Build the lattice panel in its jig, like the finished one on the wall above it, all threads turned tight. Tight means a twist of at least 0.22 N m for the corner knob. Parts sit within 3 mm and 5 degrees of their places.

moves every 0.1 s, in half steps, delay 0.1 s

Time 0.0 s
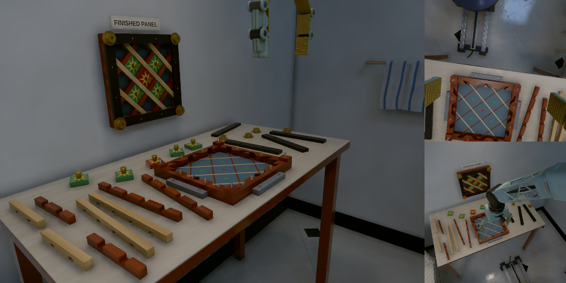C517 R539504424500600500433500426176e624342395

hold
B504500500
B514500500
B527500500
B540500500
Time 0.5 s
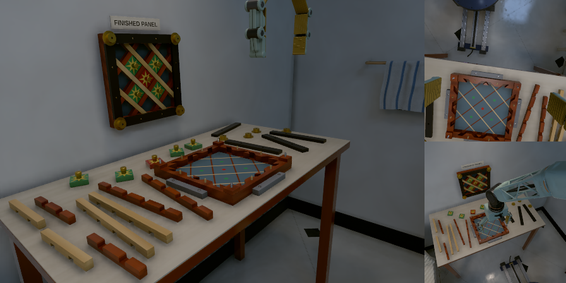C517 R537504426499600500433500426176e622342396

B551500500
B558500500
B560500500
B559500500
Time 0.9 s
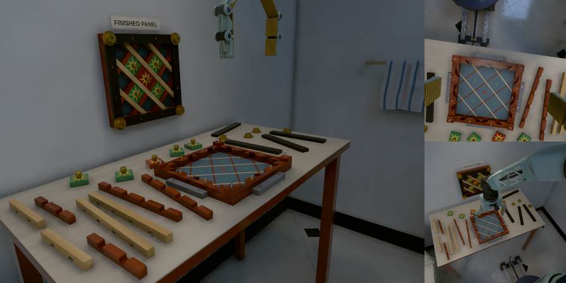C517 R521504441500600500433500426176e608342409

B554500500
B546500500
B535500500
B522500500
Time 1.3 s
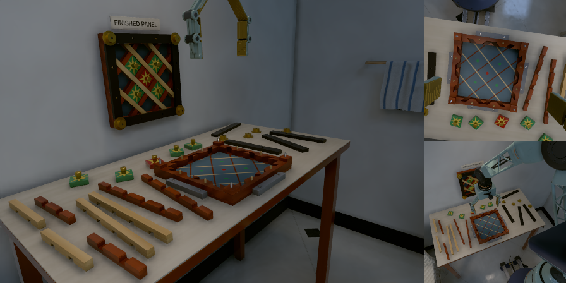C517 R506504454500600500433500426176e590342425

hold
hold
hold
hold
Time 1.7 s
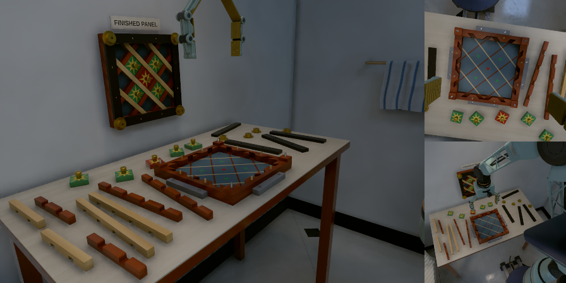C517 R502504458500600500433500426176e586342429

hold
hold
R490498478500502500500
R477496453
R464492428500504500500
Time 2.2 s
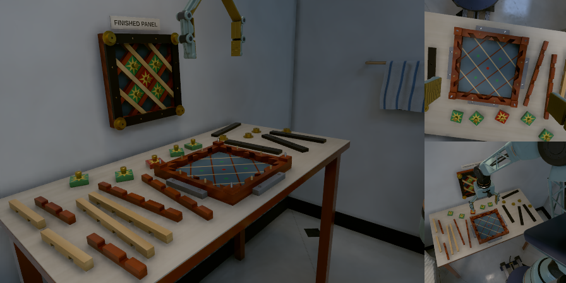C517 R502504457500600500433500426176e586342428

R458492415500504500500
R455490407500506500500
R452490403
R453490406497506501500
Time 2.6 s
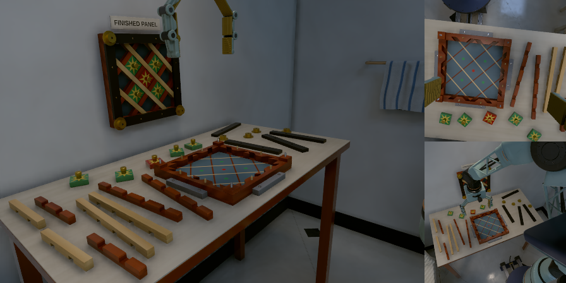C517 R494502442500600501431501428176e582343420

R454490404
R454492404497506503500
R456492409
R464492428496504500500
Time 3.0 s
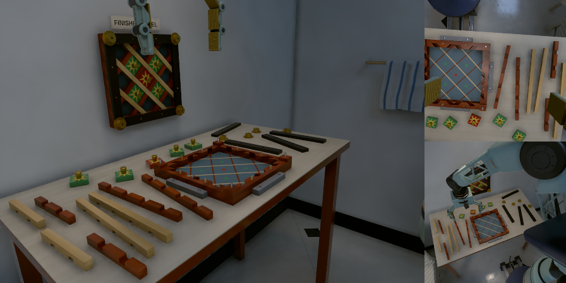C517 R483500419501600502428502431176e577345411

R476494450
R486498477
R497500492497500503500
hold
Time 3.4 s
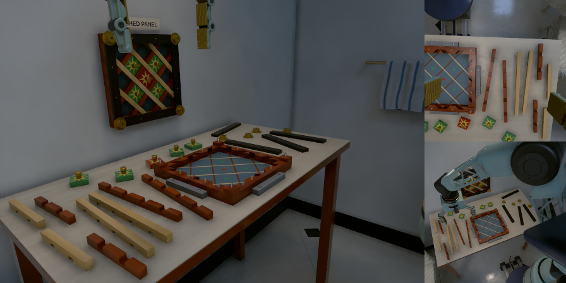C517 R478499408501600501426502433176e574347406

hold
R495520511498500499460
R491542520498502499460
R485568530500502500460
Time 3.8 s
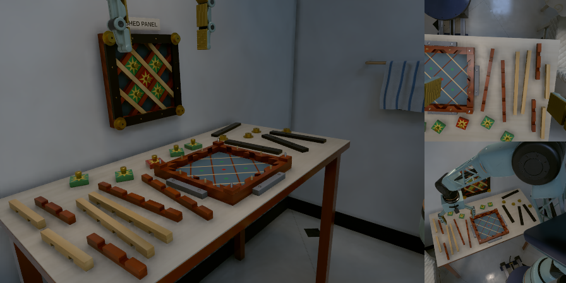C517 R478500408500600500426500432176e573347406

R485580535499502502460
R483588539499502502460
R483588540501502503460
R483586540502502501460
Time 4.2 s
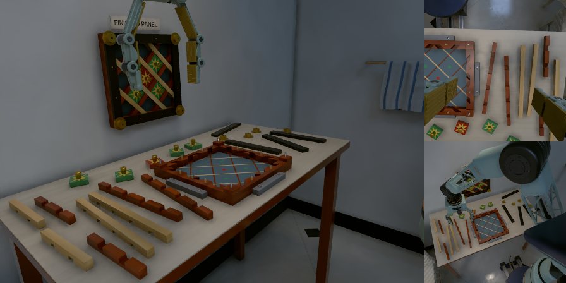C517 R475513414501600499425500433133e563354410

R484582537502502501460
R485566530501502503460
R491544522501502503460
R495520511503502503460
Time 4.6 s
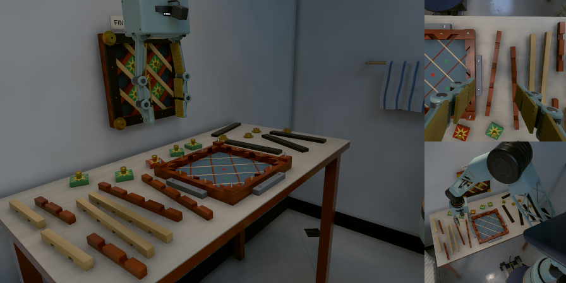C517 R471533423501600499424500435068e551363415

hold
hold
hold
R501502498
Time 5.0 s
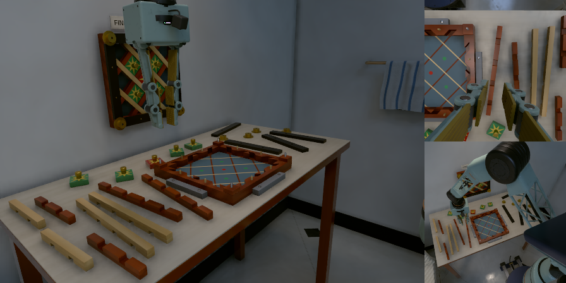C517 R470535424500600500424500436028e550364416

R501508498e500508500
R500520500e500520500
R500534500e499536502
R500546500e497544501
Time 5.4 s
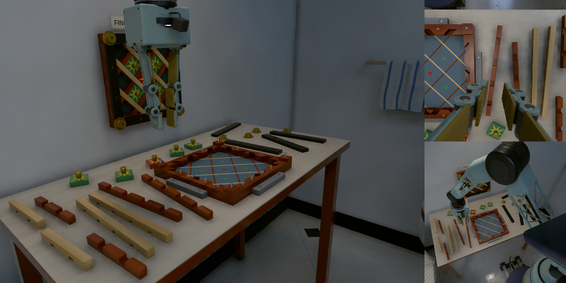C517 R470537424500600500424500435028e550366416

R500556500e493550501
R500552500e495548502
R500544500e499544502
R500538500e502540501
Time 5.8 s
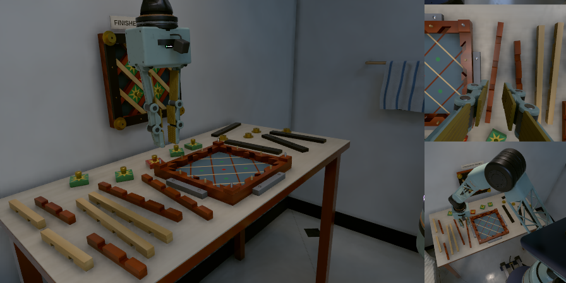C517 R470548424500600500424500435028e549376416

R500540500e502542501
R500542500e502544501
R500544500e502544501
R500546500e499544502
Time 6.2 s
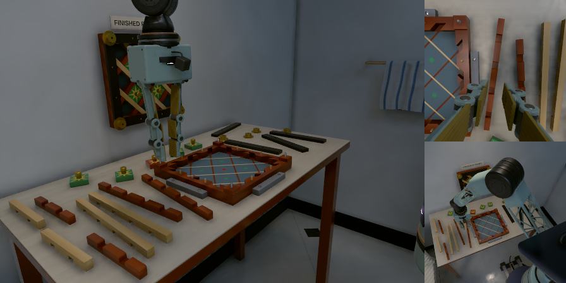C517 R470557424500600500424500435028e549384416

R500544500e499542502
R500540500e502542501
R500534500e506540501
R500526500e506532501
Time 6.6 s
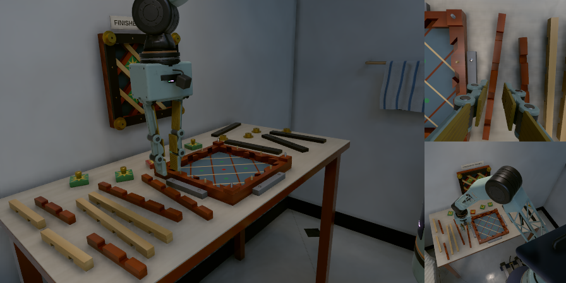C517 R470566424500600500424500435028e549393416

R500512500e504516500
hold
hold
hold
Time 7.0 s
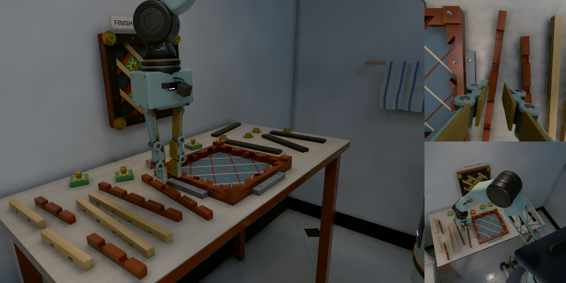C517 R470569424500600500424500435028e550398416

hold
R503518503
R504536506
R502550505498498499500
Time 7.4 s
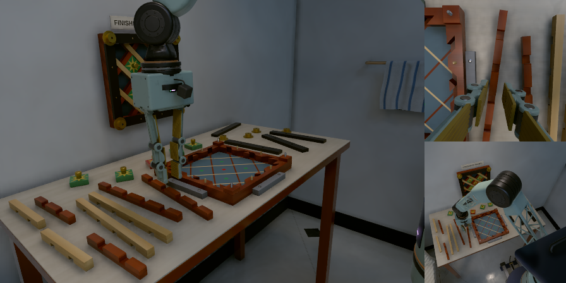C517 R471571425500600500424500435028e550398416

R501548503
R501540503500500500500
R502532501
R500516500
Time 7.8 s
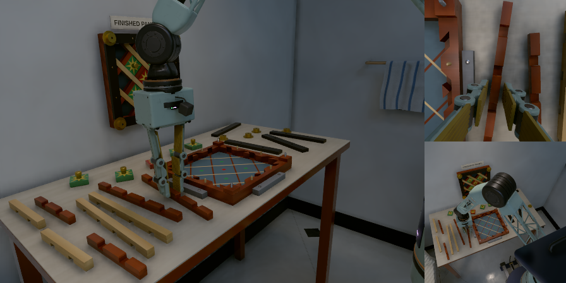C517 R471581425501600499424500435028e544403417

R498506499
hold
R500500500500500500472
hold
hold
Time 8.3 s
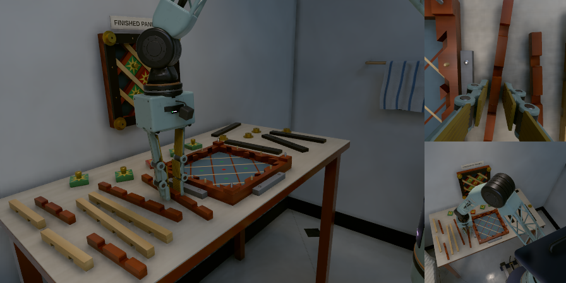C517 R471582425501600500424500435028e543404417

hold
hold
hold
hold
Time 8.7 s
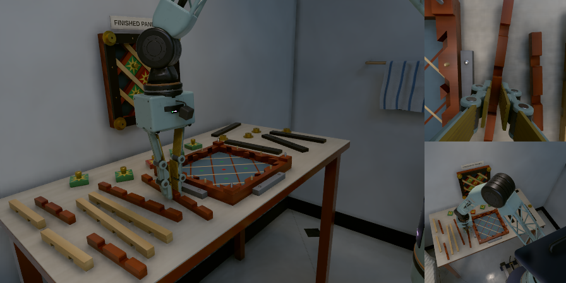C517 R471582425501600500424500435015e543404417

hold
R500478500
R500452500
R505422504500502500500
R510414513500506500500
